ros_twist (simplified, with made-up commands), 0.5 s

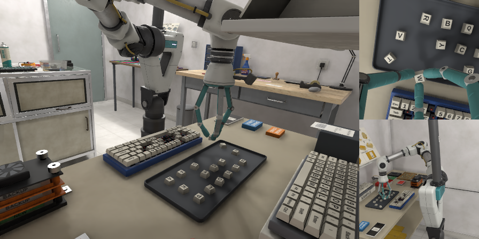R 516 -259 64, 1 0 -100, -30 -95 0, 16, tips 0 -15 199, 12 7 200, -12 7 200. Base. Camera 802 -766 300, -60 73 -33, 76 65 7

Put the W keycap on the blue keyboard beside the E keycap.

twist: {linear: {x: -0.132, y: -0.019, z: -0.011}, angular: {x: -0.01, y: 0.00, z: 1.37}}
gripper: {position: 0.013}
thumb: {thumb_x: 0.000, thumb_y: 0.000, thumb_z: 0.000}
index: {index_x: 0.000, index_y: 0.000, index_z: 0.000}
middle: {middle_x: 0.000, middle_y: 0.000, middle_z: 0.000}
cmd_vel: {linear: {x: 0.000, y: 0.000}, angular: {z: 0.000}}
